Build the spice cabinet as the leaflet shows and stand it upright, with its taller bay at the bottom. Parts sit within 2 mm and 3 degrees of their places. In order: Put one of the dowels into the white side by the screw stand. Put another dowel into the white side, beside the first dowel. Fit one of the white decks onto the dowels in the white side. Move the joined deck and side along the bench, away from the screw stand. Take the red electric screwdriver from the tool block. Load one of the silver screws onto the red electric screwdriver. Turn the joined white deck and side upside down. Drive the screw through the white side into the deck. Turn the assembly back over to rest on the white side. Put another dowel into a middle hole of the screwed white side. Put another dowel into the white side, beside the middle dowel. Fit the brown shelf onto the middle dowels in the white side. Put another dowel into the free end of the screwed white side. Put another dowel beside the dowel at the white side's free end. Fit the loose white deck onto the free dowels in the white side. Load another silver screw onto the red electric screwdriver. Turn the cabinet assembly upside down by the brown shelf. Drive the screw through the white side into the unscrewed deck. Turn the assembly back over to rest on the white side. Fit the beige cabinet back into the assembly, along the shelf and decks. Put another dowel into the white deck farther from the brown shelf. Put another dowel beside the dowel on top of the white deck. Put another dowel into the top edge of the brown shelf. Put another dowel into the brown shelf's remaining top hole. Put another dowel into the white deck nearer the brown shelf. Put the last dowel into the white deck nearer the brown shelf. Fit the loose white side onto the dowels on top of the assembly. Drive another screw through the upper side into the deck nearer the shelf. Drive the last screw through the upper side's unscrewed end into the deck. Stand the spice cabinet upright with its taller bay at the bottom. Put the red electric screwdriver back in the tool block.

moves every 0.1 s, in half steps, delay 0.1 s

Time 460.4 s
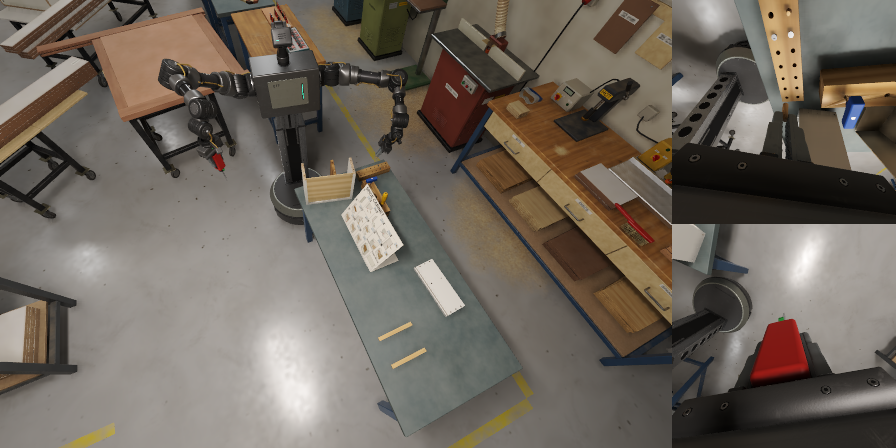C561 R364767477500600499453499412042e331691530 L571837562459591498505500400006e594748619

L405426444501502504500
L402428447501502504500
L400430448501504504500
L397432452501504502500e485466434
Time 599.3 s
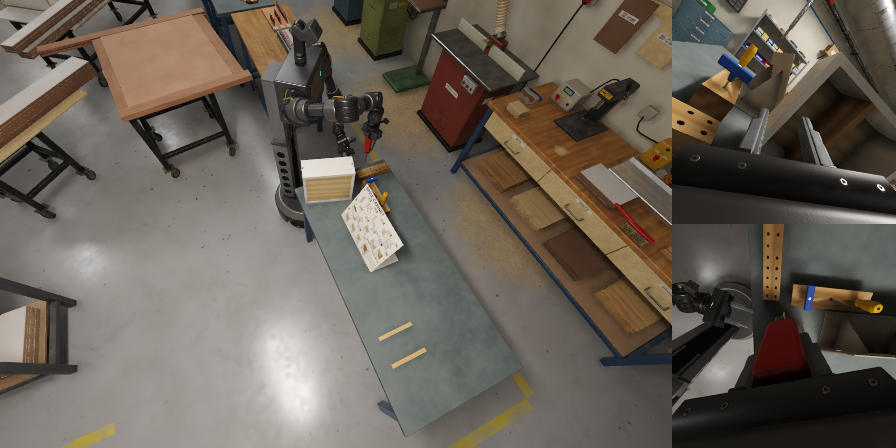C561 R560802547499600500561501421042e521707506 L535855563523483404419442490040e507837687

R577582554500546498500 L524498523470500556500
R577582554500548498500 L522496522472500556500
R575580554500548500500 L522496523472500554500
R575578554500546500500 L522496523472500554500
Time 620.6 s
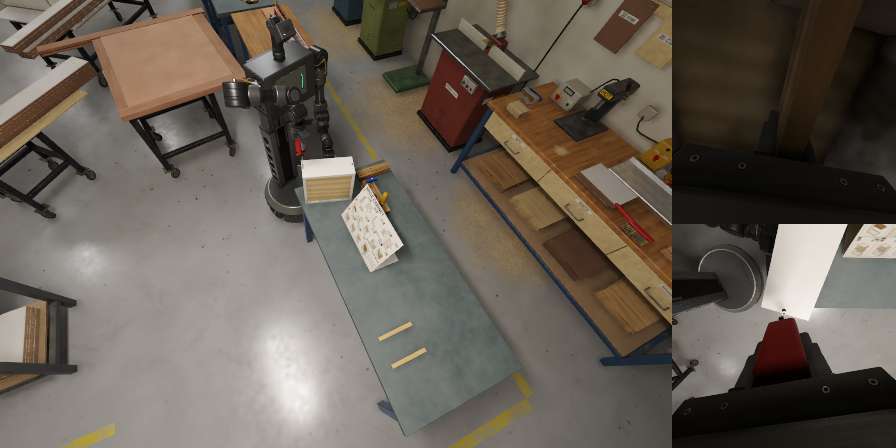C561 R461778517500600500562500422042e404689500 L506856520514501401599500514016e483840648

hold
R501512499
hold
R501512499
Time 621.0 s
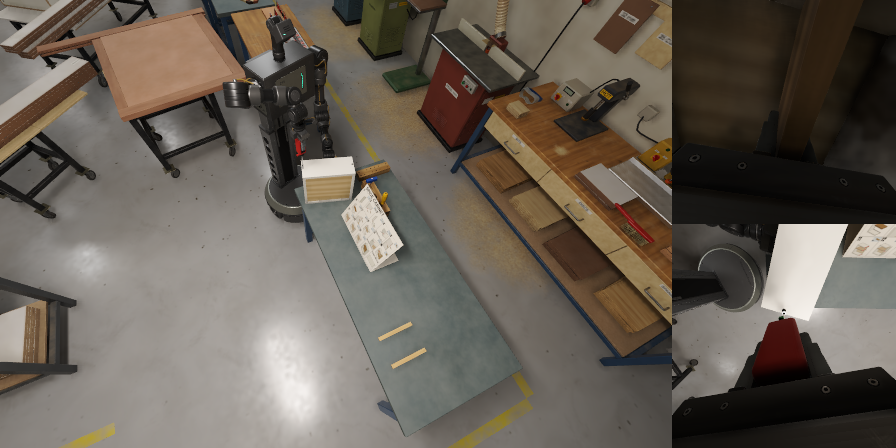C561 R461778517500600500562500422042e404689500 L506856520514501401599500514016e483840648

R499512499
hold
hold
R501512499
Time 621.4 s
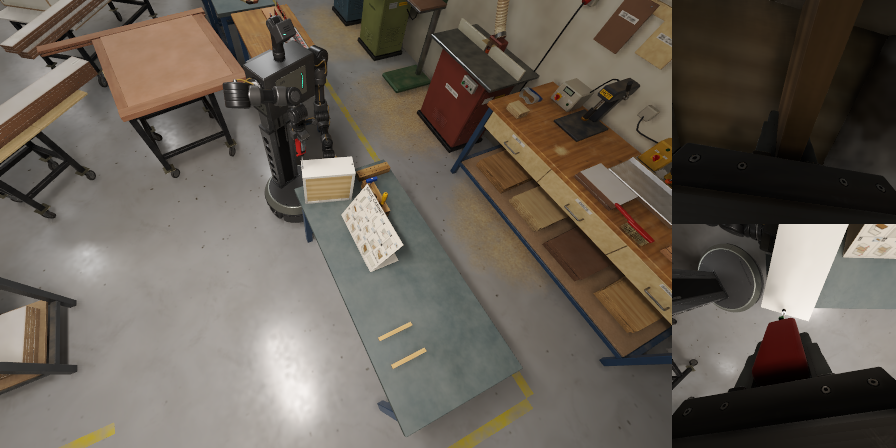C561 R461779517500600500562500422042e404690500 L506856520514501401599500514016e483840648

hold
R500512500
hold
R499512499
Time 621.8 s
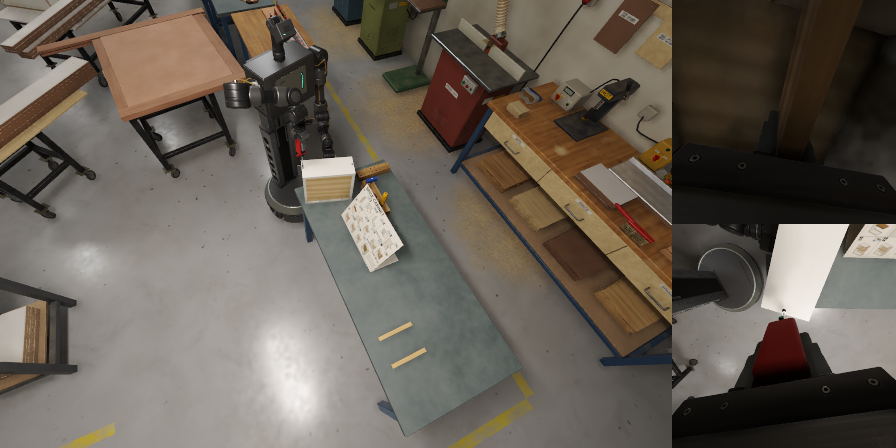C561 R461779517500600500562500422042e404690500 L506856520514501401599500514016e483840648

hold
R501512499
hold
R501512499
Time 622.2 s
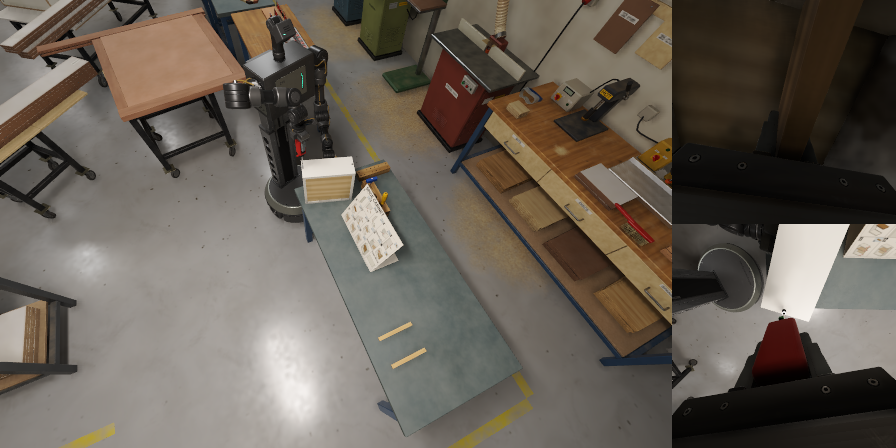C561 R461779517500600500563500422042e404690500 L506856520514501401599500514016e483840648

hold
R499512499
hold
hold
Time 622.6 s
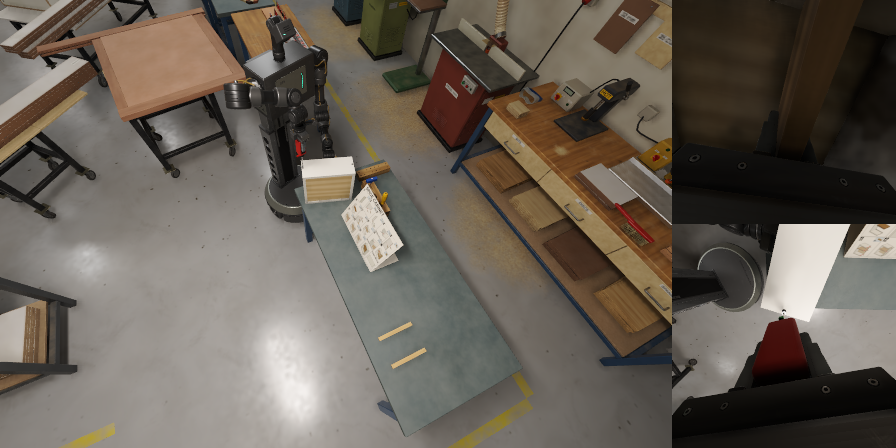C561 R461780517500600500563500422042e404691499 L506856520514501401599500514016e483840648

R501512499
hold
R500512500
hold
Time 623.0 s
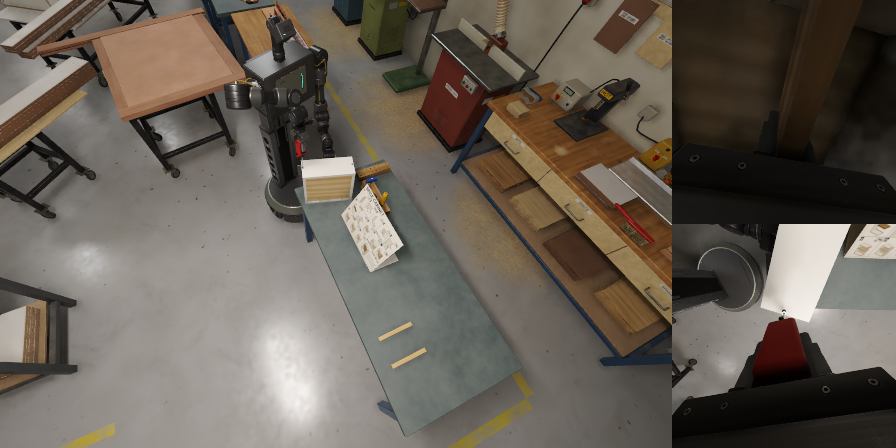C561 R461780517500600500563500422042e405691499 L506856520514501401599500514016e483840648

hold
R500512497
hold
R501512499
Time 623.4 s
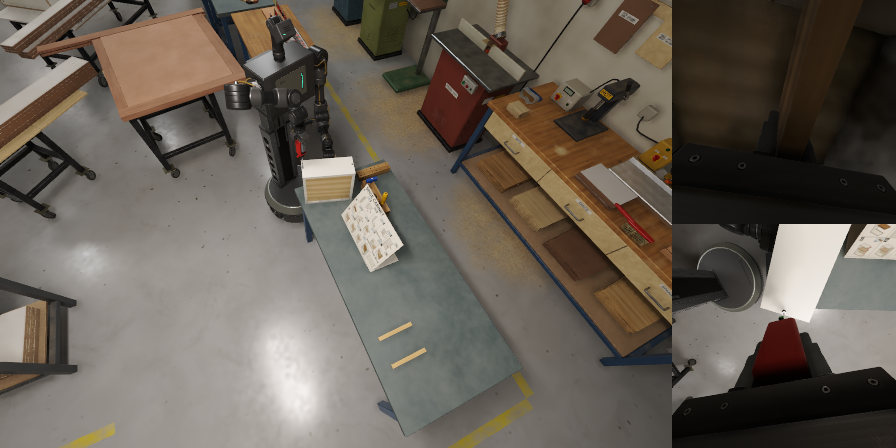C561 R461781517500600500563500422042e405691499 L506856520514501401599500514016e483840648

R500512500
hold
R500512500
hold
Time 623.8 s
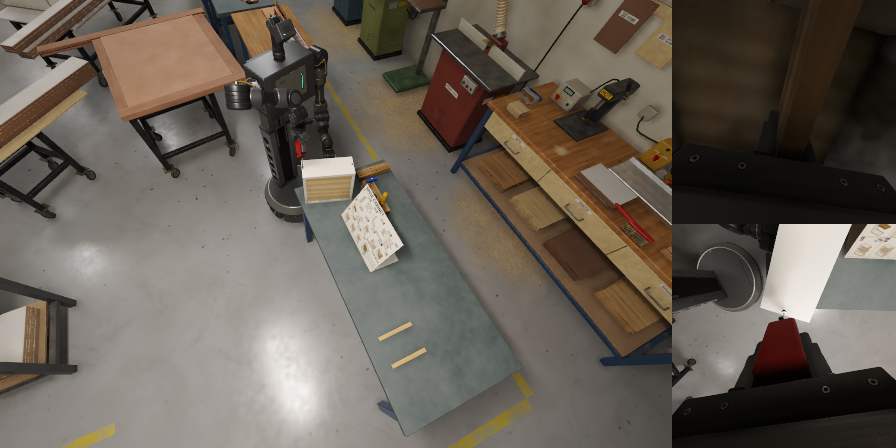C561 R461781517500600500563500423042e405691499 L506856520514501401599500514016e483840648

R500512497
R500512497
hold
R500512500
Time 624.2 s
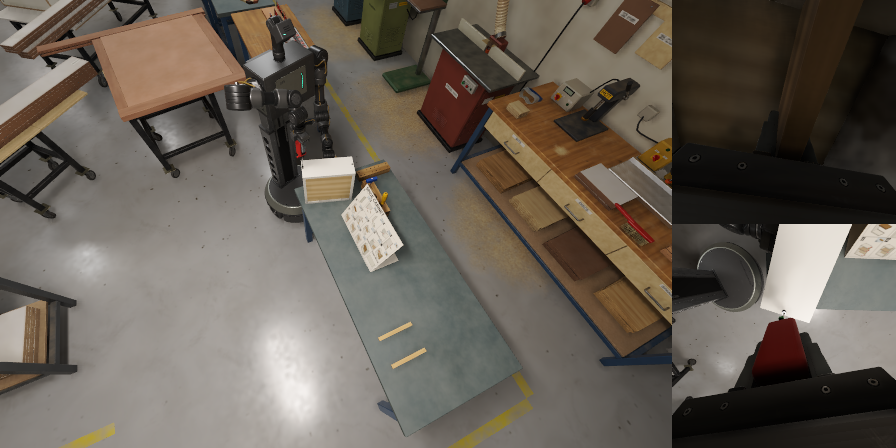C561 R461781517500600500563500423042e405692499 L506856520514501401599500514016e483840648

R500512500
hold
R501512499
R501512499
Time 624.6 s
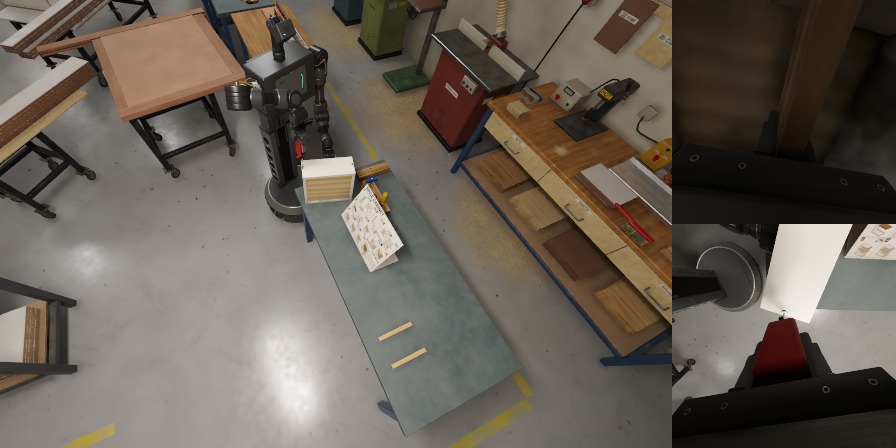C561 R461782517500600500563500423042e405692499 L506856520514501401599500514016e483840648

hold
R499512499
R499512499
hold
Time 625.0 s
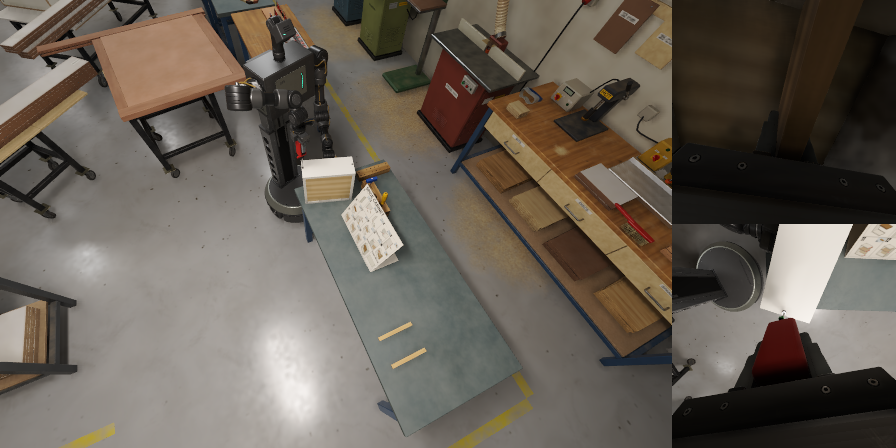C561 R461782517500600500564500423042e405692499 L506856520514501401599500514016e483840648

R501512499
R501512499
hold
R500512500
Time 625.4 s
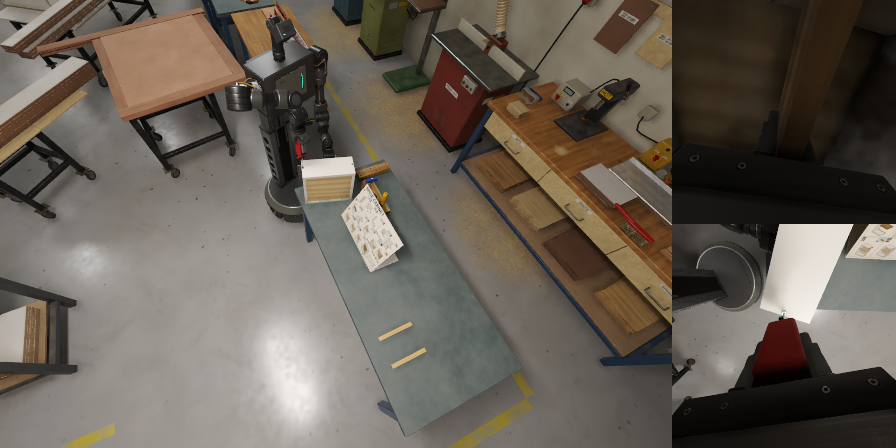C561 R461783517500600500564500423042e405692498 L506856520514501401599500514016e483840648

hold
hold
R500510497
hold
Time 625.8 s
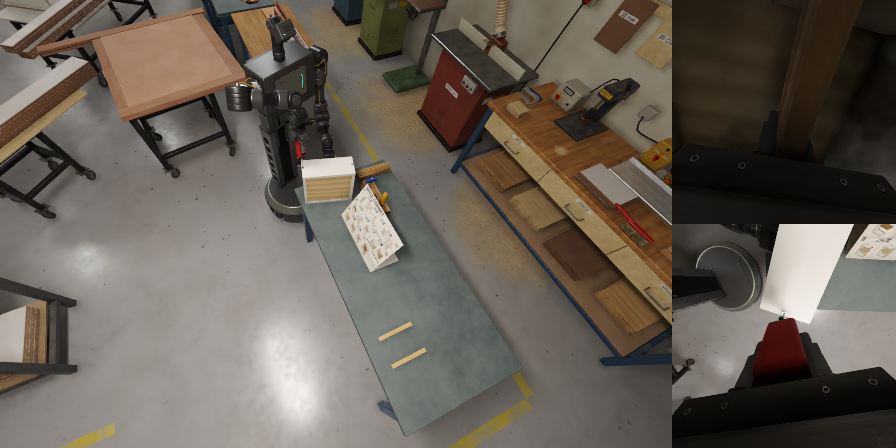C561 R461783517500600500564500423042e405692498 L506856520514501401599500514016e483840648

hold
hold
hold
hold
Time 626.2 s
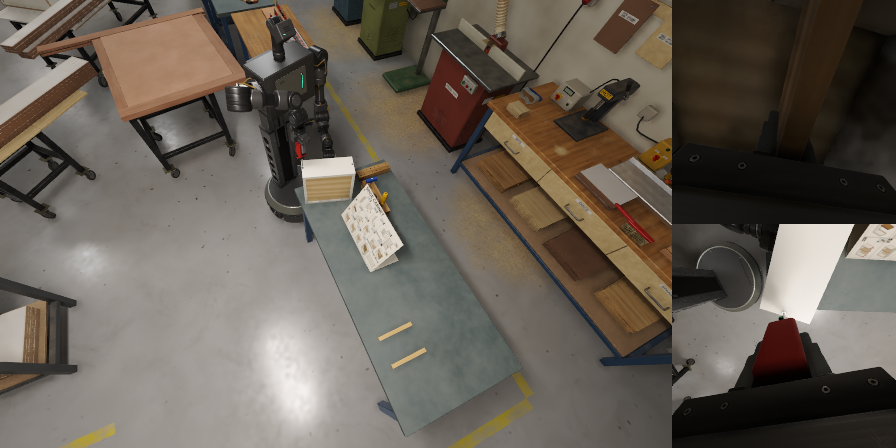C561 R461783517500600500564500423042e405693498 L506856520514501401599500514016e483840648

hold
R500508500
R500510500
hold
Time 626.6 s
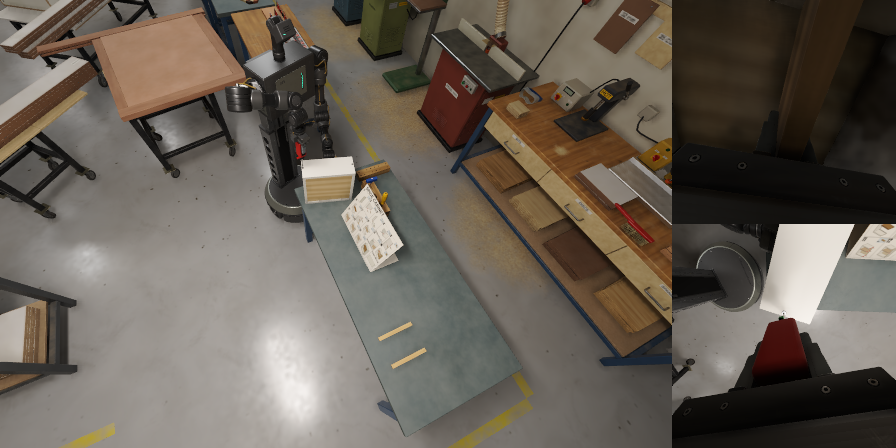C561 R461784517500600500564500423042e405693498 L506856520514501401599500514016e483840648

R501512499
hold
hold
R499512499
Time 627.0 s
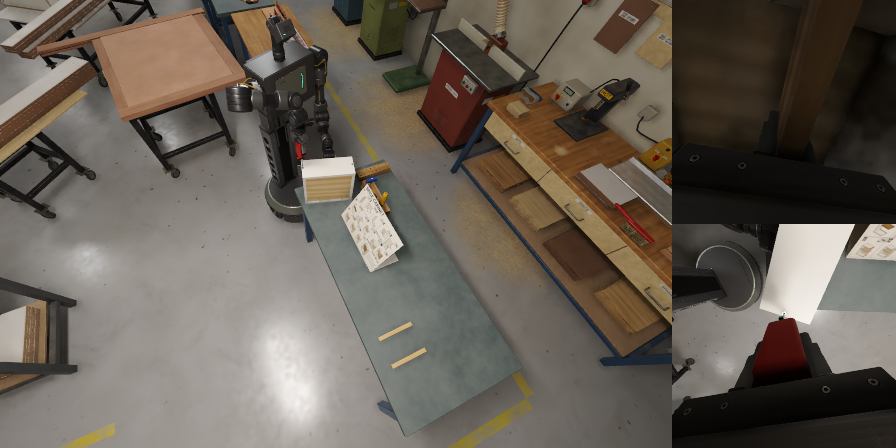C561 R461784517500600500564500423042e406693498 L506856520514501401599500514016e483840648

hold
R500512500
R501512499
R501512499
